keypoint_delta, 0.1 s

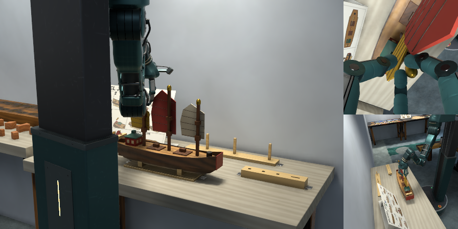R -97 366 1730, 0 100 0, -49 0 -87, 13, tips 0 -14 152, 13 7 153, -13 8 152. Base. Camera 1377, 0 24 97, 100 0 0

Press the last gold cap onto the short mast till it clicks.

R501500499503500505498500497t500500500i500501500m500500500 B500500500
